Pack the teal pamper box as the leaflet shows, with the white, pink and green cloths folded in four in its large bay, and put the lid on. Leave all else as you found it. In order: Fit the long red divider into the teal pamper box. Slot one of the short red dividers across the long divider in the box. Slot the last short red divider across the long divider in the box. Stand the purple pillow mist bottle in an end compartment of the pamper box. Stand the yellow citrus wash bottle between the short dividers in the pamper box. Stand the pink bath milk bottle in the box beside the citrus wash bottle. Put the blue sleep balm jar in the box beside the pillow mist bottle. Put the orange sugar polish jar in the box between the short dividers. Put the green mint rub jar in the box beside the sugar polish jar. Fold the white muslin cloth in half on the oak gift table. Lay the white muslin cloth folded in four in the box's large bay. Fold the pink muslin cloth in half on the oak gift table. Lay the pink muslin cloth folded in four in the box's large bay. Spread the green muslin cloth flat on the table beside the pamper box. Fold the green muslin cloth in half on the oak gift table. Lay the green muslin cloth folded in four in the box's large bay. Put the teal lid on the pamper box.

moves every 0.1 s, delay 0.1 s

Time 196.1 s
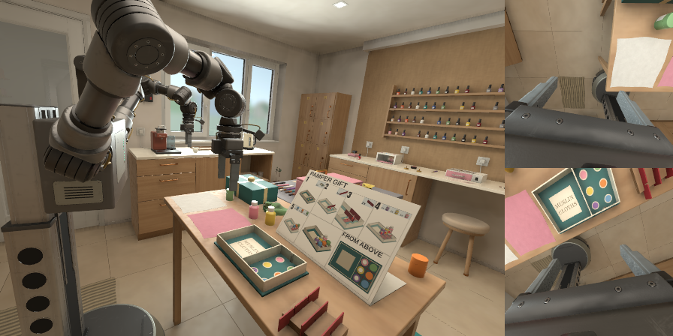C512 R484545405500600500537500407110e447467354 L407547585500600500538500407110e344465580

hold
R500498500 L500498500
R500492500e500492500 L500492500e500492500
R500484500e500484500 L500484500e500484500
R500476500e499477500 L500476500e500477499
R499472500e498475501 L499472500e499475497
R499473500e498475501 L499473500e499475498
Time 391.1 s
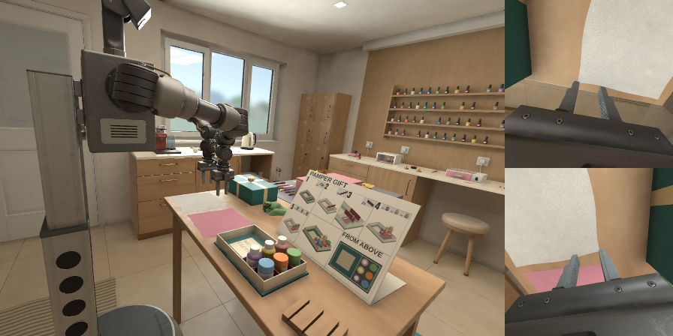C512 R467601528500600500582500557037e482505476 L441600566500600500418500443036e398494590

R499518500500501500500 L499519500
R499517500 L499519500
R500517500 L500519500
R500516499 L500518500e504510495
R500513499 L500514499
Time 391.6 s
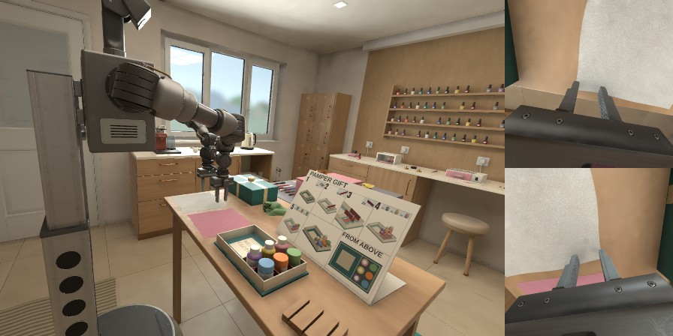C512 R467610528500600500583500556037e479511477 L440609566500600500418500443036e399501588

R500508500 L500509500
R500505500 L500506499
R499504500 L500504500
R500504500 L500504500
R500504500 L500503500
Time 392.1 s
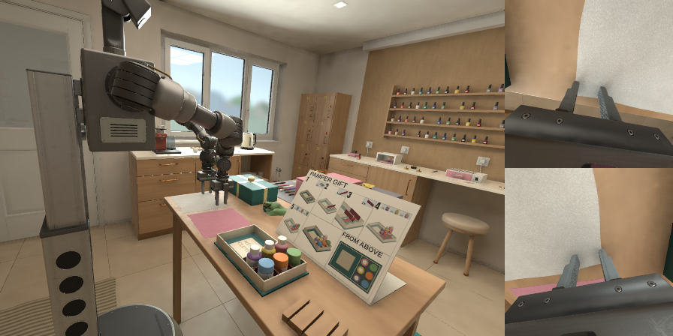C512 R467613528500600500583500556037e478513477 L440613566500600500418500443036e400503587

R500503500 L499503500
L499503500
R500504500
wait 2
R500503500500500501495 L500502500500500500496
R500503500500500501490 L500502500500500500490
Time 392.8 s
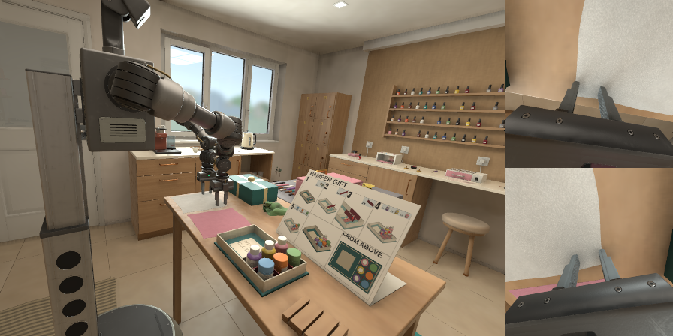C512 R467613528500600500583500556037e477513477 L440613566500600500418500443036e399503587

hold
hold
hold
R501503499500500500495 L500502501500500501497
hold
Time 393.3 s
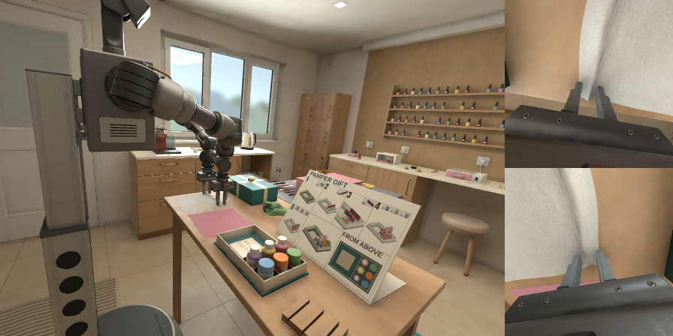C512 R466613528500600500583500556022e478513477 L440613566500600500418500443023e400503587

L500502501500500500497
hold
hold
hold
R501503500500500500496 L500502500500500500497
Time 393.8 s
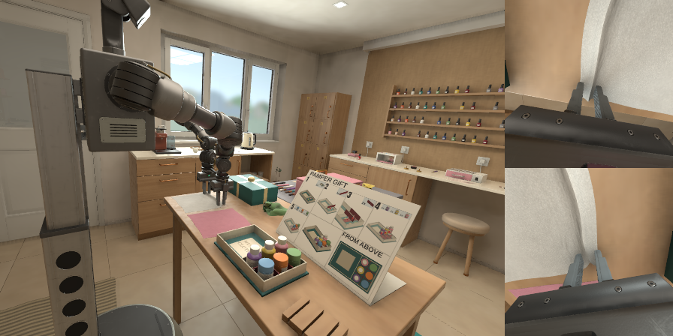C512 R466613528500600500583500556022e478513477 L440613566500600500418500443020e400503587

hold
hold
R501503499499500500497
hold
hold
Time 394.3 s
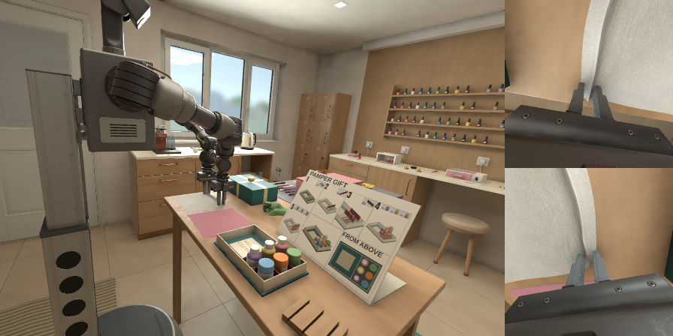C512 R467613528500600500583500556016e477513477 L440613566500600501418500443018e399503587

hold
R501503499500500500497 L500502500500500501496
hold
hold
hold
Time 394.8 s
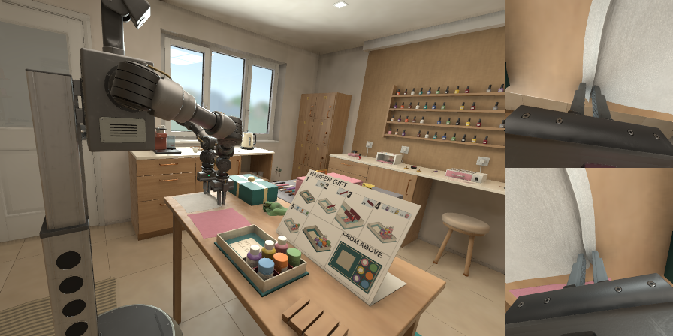C512 R467613528500600500582500557013e478513477 L440613566499600501418500443014e400503586

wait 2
R501503499500500500496 L500502500500500500496
hold
L499502500500500500497
hold
R500503500500500500497
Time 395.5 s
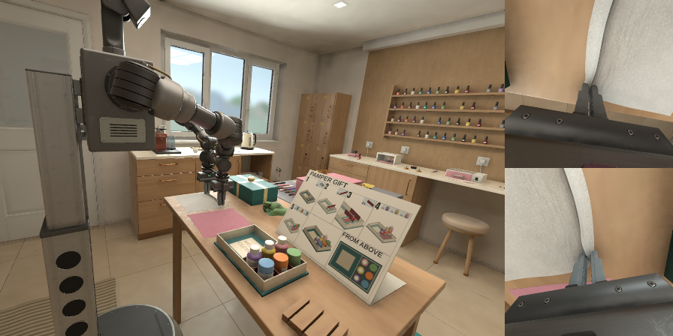C512 R467613528500600500582500557009e478513477 L440613566500600501418500443004e400503587

L500502501
R501503500500500500504
hold
R501503500499500500495 L500502501500500500495
hold
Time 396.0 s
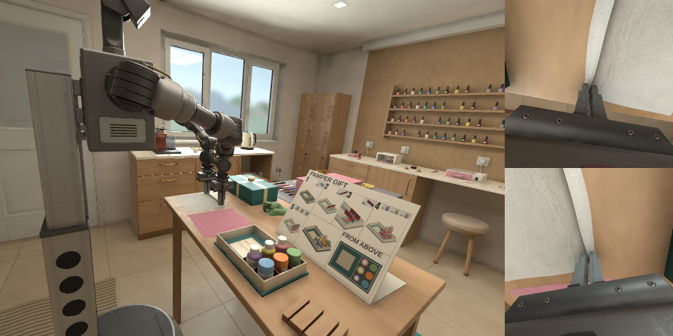C512 R467613528500600500582500557005e477513477 L440613566500600501418500443004e400503587

hold
hold
hold
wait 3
R500499499501500499500 L499498500
R499495498 L498494499501500499500
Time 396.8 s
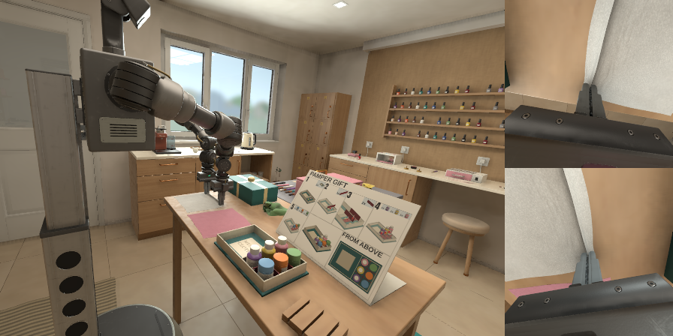C512 R466613528500600500582500557002e478513477 L440613566500600501418500443002e399503587

R497491498502500498500 L497491498501500498500
R496489497502500498500 L495489497502500498500
R494488495502500497500e507490498 L494488496502500497500
R493488494502500497500 L493488495502500497500
R492487494502500496500 L492487495502500497500
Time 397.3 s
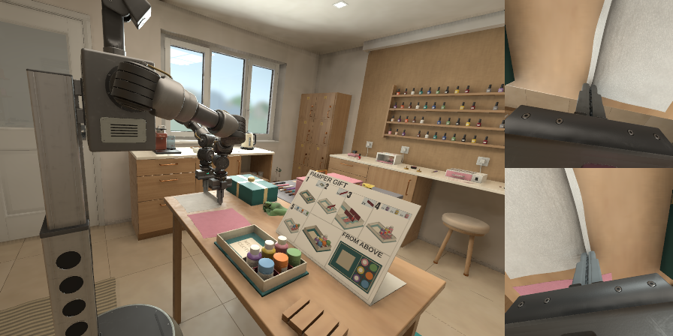C512 R465608527504600503582495557002e482510475 L438608564504600503418505443002e396500590

R490487493502500496500 L490487494503500497500
R489487492502500496500 L489487493503500496500
R487488491502500496500 L487488491503500496500
R486489490503500496500 L486488490503500496500
R485490489503500495500 L484490489503500496500
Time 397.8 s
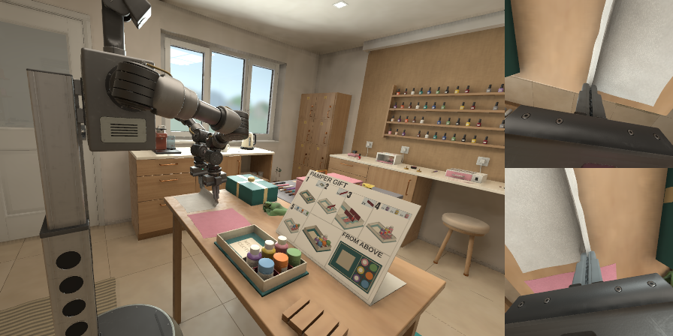C512 R459602523511599507582487556002e483507474 L433602561510599508418513444002e392496593

R484492488503500495500 L483493488503500495500e496497502
R482495488503500495500e493493508 L483495488503500495500
R482498488503500496500e491488511 L483498488503500496500
R482500488503500495500 L483500488504500496500
R483503488502500496500 L483503488504500496500
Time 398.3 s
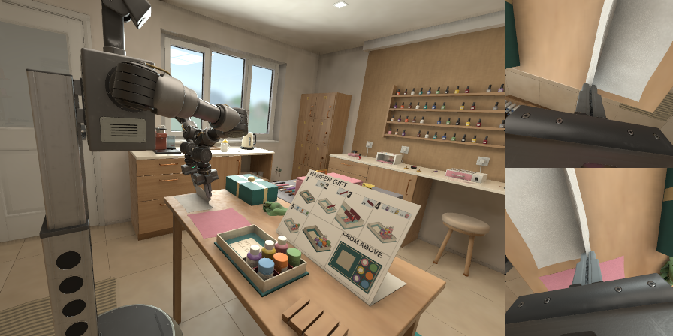C512 R451599518519597513580477555002e480503478 L425599555518598513420522444002e391497593

R483505489502500495500 L484505488503500495500e496518499
R485507490503500495500 L485507490503501496500e492524499
R485509491503500496500 L486509491503500496500
R488510491503500496500 L488510492503500496500
R489511492503500496500 L489512492503500496500
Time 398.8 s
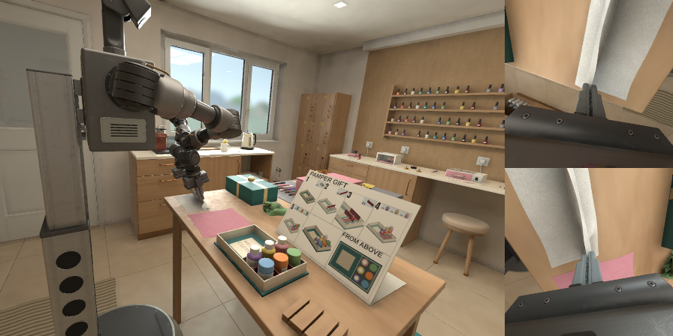C512 R443602513526595517578469554002e473508482 L417602550525595518422531446002e389506592

R491512493503500496500 L491512493503500496500
R492511495502500497500 L492511494503500496500
R494511496502500497500 L493511496502500497500
R495509497502500497500 L495510497502500497500e490518499
R496508497 L496508498e487518500
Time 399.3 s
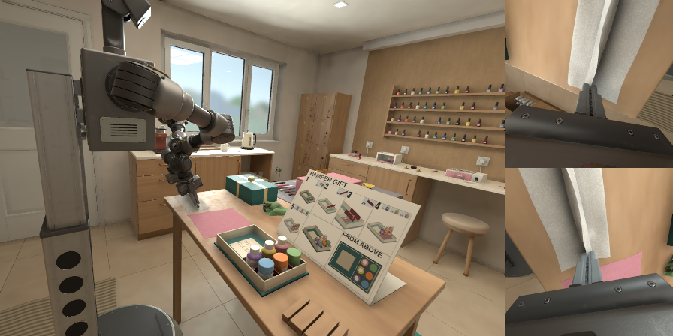C512 R439608510532592521576462553002e467514484 L413608547531593522424538448002e388515590

R497506498501500498500 L497506498501500498500e487515500
R498504498 L499504499e491509500
R499502499 Le496503500
hold
hold
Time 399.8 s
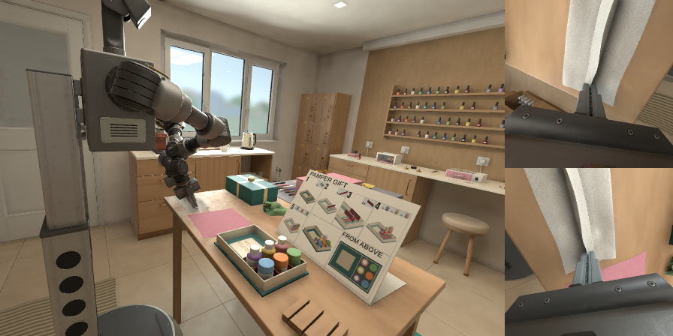C512 R438610509534591522575460552002e465516484 L412610547533591523425540448002e384519590

hold
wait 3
R500498500500500500514 L499498499500500500514
R501497500500500500530 L499497499500500500530
R500496500 L499496499
R500496499500500500528 L500496500500500500540
